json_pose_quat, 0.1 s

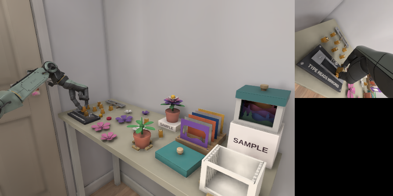R 537 -108 74, -18 -36 -91, 89 -46 0, 4, tips 20 40 148, 21 71 150, 8 54 75, -13 51 67. Base. Camera -236 -774 419, 90 32 -30, 33 -94 -1
{"arm": {"position": [0.537, -0.108, 0.074], "rotation": [0.109, 0.837, 0.506, -0.176], "gripper": 0.004, "thumb": [0.020, 0.040, 0.148], "index": [0.021, 0.071, 0.150], "middle": [0.008, 0.054, 0.075], "ring": [-0.013, 0.051, 0.067]}, "base": [0.000, 0.000, 0.000]}

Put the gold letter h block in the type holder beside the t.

{"arm": {"position": [0.537, -0.108, 0.063], "rotation": [0.109, 0.837, 0.506, -0.175], "gripper": 0.000, "thumb": [0.021, 0.054, 0.144], "index": [0.023, 0.057, 0.145], "ring": [-0.013, 0.051, 0.068]}}
